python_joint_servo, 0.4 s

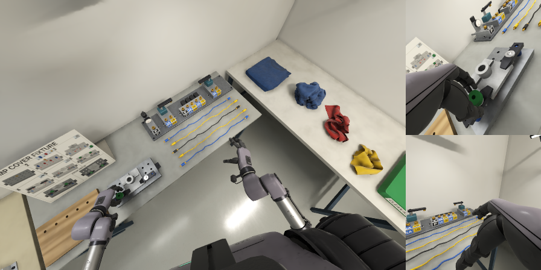R joints -40 17 136 163 34 -108, 341 -197 1090, 57 32 -75, 75 -57 33, 96, tips 15 -12 123, 26 105 124, 5 106 125, -16 106 122, -40 102 103. L joints -34 39 107 27 -33 12, 311 438 942, 0 -1 -100, -100 7 0, 42, tips 15 -18 125, 23 -75 126, 5 -75 125, -11 -40 66, -27 -38 60. Torso joints 678. Base. Camera 213 -17 1765, 35 -11 -93, -30 -95 0
right.servo_j([-0.701, 0.293, 2.381, 2.838, 0.586, -1.890])
right.gripper.move(0.096)
right.move_thumb(0.015, -0.012, 0.123)
right.move_index(0.026, 0.105, 0.124)
right.move_middle(0.005, 0.106, 0.125)
right.move_ring(-0.016, 0.106, 0.122)
right.move_little(-0.040, 0.102, 0.103)
left.servo_j([-0.593, 0.683, 1.863, 0.466, -0.577, 0.208])
left.gripper.move(0.042)
left.move_thumb(0.015, -0.018, 0.125)
left.move_index(0.023, -0.075, 0.126)
left.move_middle(0.005, -0.075, 0.125)
left.move_ring(-0.011, -0.040, 0.066)
left.move_little(-0.027, -0.038, 0.060)
torso.move(0.678)
base.move(0.000, 0.000, 0.000)

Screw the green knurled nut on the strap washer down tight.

left.servo_j([-0.593, 0.668, 1.863, 0.423, -0.582, 0.245])
left.gripper.move(0.034)
left.move_thumb(0.015, -0.024, 0.125)
left.move_index(0.022, -0.069, 0.126)
left.move_middle(0.005, -0.070, 0.125)
left.move_ring(-0.012, -0.041, 0.065)
left.move_little(-0.027, -0.038, 0.059)
